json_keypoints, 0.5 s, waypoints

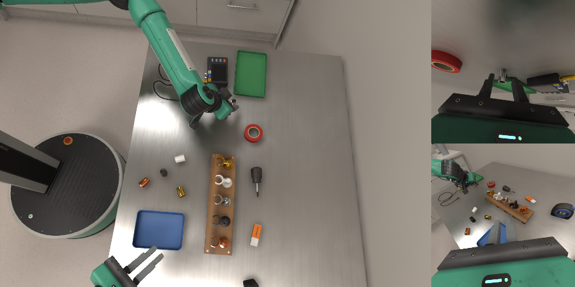R 663 -140 177, 45 73 -52, 86 -52 1, 12. L 732 366 33, 42 52 -75, -77 64 1, 40. Camera 746 -71 820, -3 33 -94, 96 26 6
{"right": {"points": [609.4, -227.9, 239.2, 649.3, -132.0, 177.1, 676.7, -148.6, 177.3]}, "left": {"points": [681.8, 304.5, 122.3, 709.5, 385.6, 33.1, 755.3, 347.4, 32.5]}}

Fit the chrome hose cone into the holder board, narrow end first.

{"right": {"points": [609.2, -226.3, 240.4, 649.2, -131.1, 177.3, 676.5, -147.8, 177.5]}, "left": {"points": [681.9, 304.1, 106.8, 712.8, 389.0, 22.4, 758.6, 350.8, 21.8]}}
